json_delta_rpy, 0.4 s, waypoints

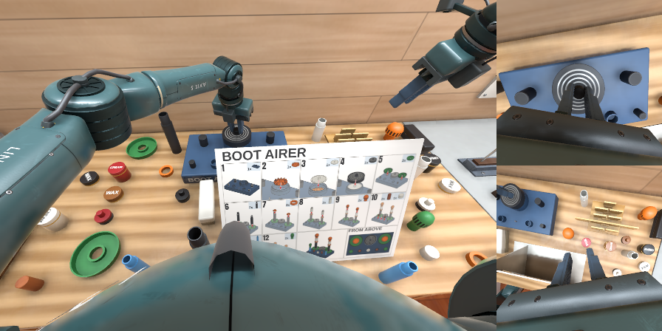R 465 -354 307, 32 15 -94, 40 -92 -1, 28. L 631 3 111, 19 -7 -98, -38 -93 -1, 20. Base. Head -3 49. Camera 107 -5 529, 65 -4 -76, -6 -100 0

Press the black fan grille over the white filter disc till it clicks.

{"right": {"position": {"x": -0.2, "y": 0.0, "z": 0.0}}, "left": {"position": {"x": -1.9, "y": 0.1, "z": 1.0}, "rotation": {"roll": 0.1, "pitch": 0.6, "yaw": 0.0}, "grip": 0.33}, "base": {"forward": 0.1, "left": 0.0, "turn_left": 0.0}, "head": {"pan": -0.1, "tilt": 0.0}}
